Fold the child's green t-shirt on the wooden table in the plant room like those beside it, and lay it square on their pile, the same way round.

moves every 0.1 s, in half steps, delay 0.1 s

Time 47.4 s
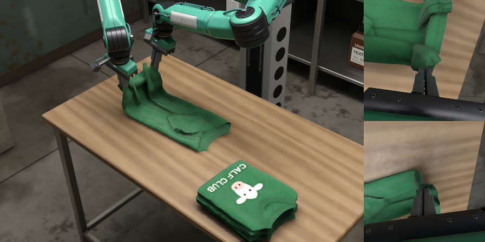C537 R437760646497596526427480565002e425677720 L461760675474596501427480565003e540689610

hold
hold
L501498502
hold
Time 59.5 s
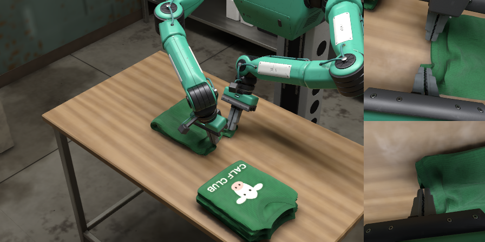C537 R513786598519596520425501567002e479713675 L526784611469589465426501567004e605705569

R494444487481502494500 L508450503496498479500
R479438493479502490500 L496446515497498475500
R470442497480500487500 L491448522496498473500
R477462503488500490500 L491466518496500482500
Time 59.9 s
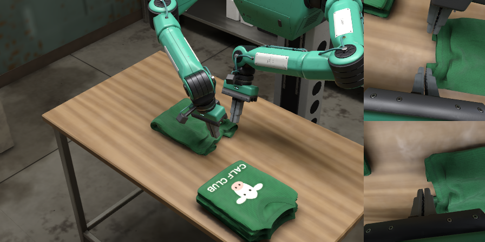C537 R512774594525597506426515566002e470708681 L527774611484591463426514566004e597696570

hold
R503498501
hold
hold
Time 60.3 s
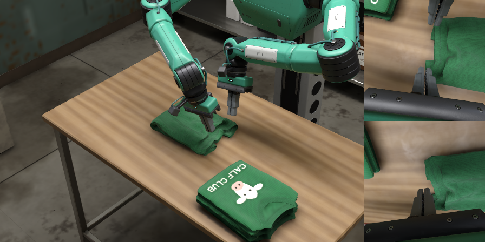C537 R510771594528596503427519565002e468707682 L527771613489592461427519566004e595695571

hold
R486496512496500497540 L487496515498498496540
R472496520494500496540 L478494527496498493540e446496513
R458494528492500493540 L465494537496498491536e427496520
